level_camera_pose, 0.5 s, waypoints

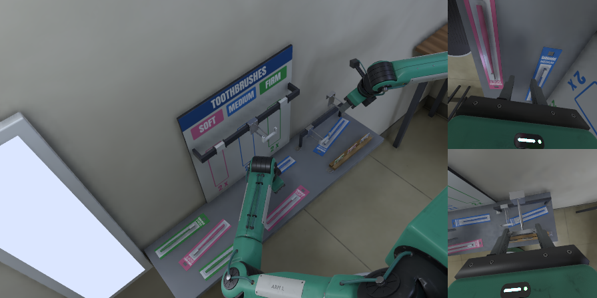R 326 971 883, -26 91 33, 78 -1 62, 56. L 39 1156 681, 16 96 24, -61 -10 79, 35. Base. Camera 1217, -10 80 60, 99 13 0
R581743471474591533578499562056 L510789420516596524439490579035 B500500500

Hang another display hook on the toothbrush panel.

R553714442474591533578499563050
